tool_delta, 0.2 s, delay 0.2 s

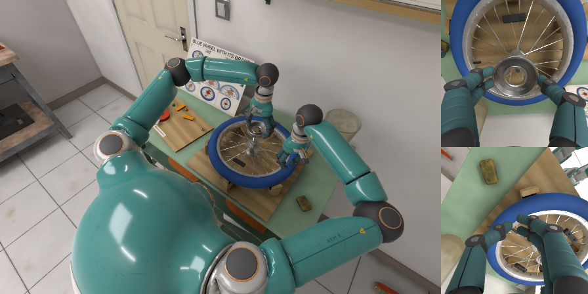R 249 657 447, -1 100 0, -99 -1 -14, 6, tips 0 -12 145, 12 11 147, -12 11 147. L 145 613 586, 1 100 -1, -69 1 72, 69, tips 0 45 145, 12 -41 147, -12 -40 147. Base. Camera 820, 0 78 63, 100 0 0

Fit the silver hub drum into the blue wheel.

R500500500500500500501t500500500i500500500m500500500 L500506529500500500485t500487499i500511499m500511499 B500500500
